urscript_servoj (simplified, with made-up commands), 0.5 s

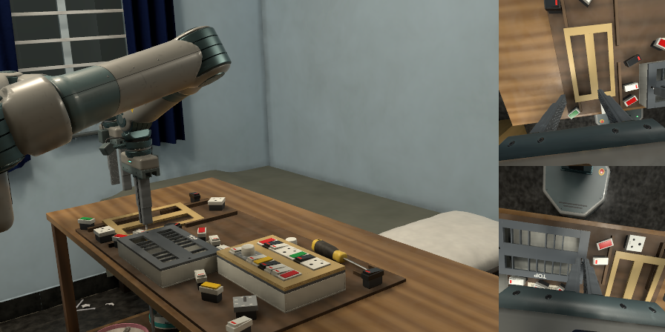R joints 104 -3 -113 102 -81 64 -79, 472 119 91, 0 0 -100, 1 100 0, 8. L joints 93 64 -95 121 -90 87 57, 504 347 135, 0 0 -100, 0 -100 0, 79. Torso joints 669. Base. Camera -80 -1215 544, 53 81 -23, 83 -56 -6
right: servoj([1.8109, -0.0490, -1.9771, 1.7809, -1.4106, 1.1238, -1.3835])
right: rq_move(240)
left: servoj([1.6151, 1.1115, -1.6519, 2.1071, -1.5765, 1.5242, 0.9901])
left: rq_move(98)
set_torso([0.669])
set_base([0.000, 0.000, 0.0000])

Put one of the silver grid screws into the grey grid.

right: servoj([1.7984, -0.0496, -1.9872, 1.7757, -1.4230, 1.1171, -1.3841])
right: rq_move(245)
left: servoj([1.6143, 1.1087, -1.6516, 2.1062, -1.5768, 1.5238, 0.9920])
set_base([0.000, 0.000, -0.0005])
